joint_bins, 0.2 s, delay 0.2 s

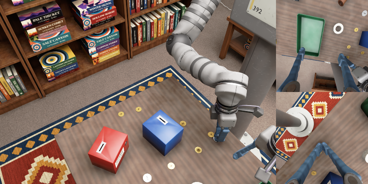R joints 47 -3 -69 95 95 -131 -12, 383 143 20, -2 11 -99, 62 78 7, 0. L joints 89 64 -90 115 -125 108 -164, 464 322 159, 0 0 -100, 0 -100 0, 124. Camera 846 367 790, -33 -56 -76, -84 54 -3

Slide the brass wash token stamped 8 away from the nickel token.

128 130 128 129 128 129 127 0 128 128 128 128 128 128 128 255
